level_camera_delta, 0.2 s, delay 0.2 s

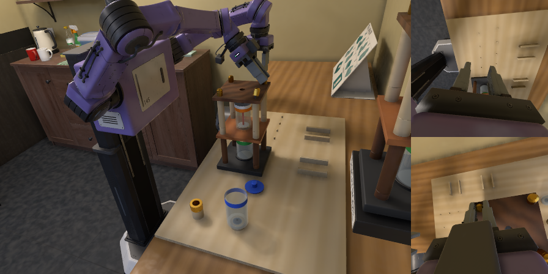R 149 319 834, 57 79 -24, -38 0 -92, 17. L 174 363 1056, 0 100 0, 79 0 -61, 38. Base. Camera 627, -6 53 85, 99 10 0

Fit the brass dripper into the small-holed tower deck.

R500501500500500500521 L500500500500500500500
